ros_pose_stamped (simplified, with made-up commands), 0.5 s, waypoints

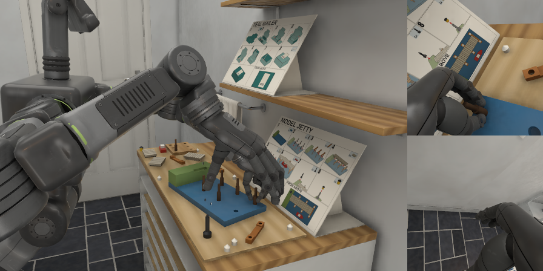R 400 -423 1053, 0 0 -100, 91 -42 0, 96, tips 15 -12 123, 21 106 124, 4 106 125, -13 107 122, -28 104 102. L 589 5 806, 0 0 -100, -93 36 0, 10, tips 14 -31 125, 24 -54 126, 7 -57 126, -10 -43 56, -22 -42 51. Base. Camera 242 -919 1295, 18 95 -27, 98 -18 0
right_pose: {position: {x: 0.4002, y: -0.4229, z: 1.0526}, orientation: {x: -0.843, y: -0.538, z: 0.001, w: 0.001}}
right_gripper: {position: 0.0960}
right_thumb: {thumb_x: 0.0150, thumb_y: -0.0120, thumb_z: 0.1231}
right_index: {index_x: 0.0211, index_y: 0.1056, index_z: 0.1242}
right_middle: {middle_x: 0.0040, middle_y: 0.1063, middle_z: 0.1253}
right_ring: {ring_x: -0.0125, ring_y: 0.1067, ring_z: 0.1216}
right_little: {little_x: -0.0281, little_y: 0.1044, little_z: 0.1022}
left_pose: {position: {x: 0.5894, y: 0.0048, z: 0.8060}, orientation: {x: 0.564, y: -0.826, z: -0.001, w: 0.001}}
left_gripper: {position: 0.0096}
left_thumb: {thumb_x: 0.0138, thumb_y: -0.0312, thumb_z: 0.1245}
left_index: {index_x: 0.0244, index_y: -0.0543, index_z: 0.1257}
left_middle: {middle_x: 0.0070, middle_y: -0.0573, middle_z: 0.1259}
left_ring: {ring_x: -0.0100, ring_y: -0.0433, ring_z: 0.0558}
left_little: {little_x: -0.0218, little_y: -0.0415, little_z: 0.0511}
base: {forward: 0.0000, left: 0.0000, turn_left: 0.000}

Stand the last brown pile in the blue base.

right_pose: {position: {x: 0.4001, y: -0.4228, z: 1.0527}, orientation: {x: -0.843, y: -0.538, z: 0.000, w: 0.000}}
left_pose: {position: {x: 0.5847, y: 0.0198, z: 0.8666}, orientation: {x: 0.565, y: -0.825, z: -0.001, w: 0.000}}
left_gripper: {position: 0.0421}
left_thumb: {thumb_x: 0.0145, thumb_y: -0.0180, thumb_z: 0.1245}
left_index: {index_x: 0.0234, index_y: -0.0745, index_z: 0.1257}
left_middle: {middle_x: 0.0060, middle_y: -0.0742, middle_z: 0.1259}
left_ring: {ring_x: -0.0099, ring_y: -0.0418, ring_z: 0.0619}
left_little: {little_x: -0.0218, little_y: -0.0394, little_z: 0.0556}
base: {forward: -0.0001, left: -0.0001, turn_left: 0.000}
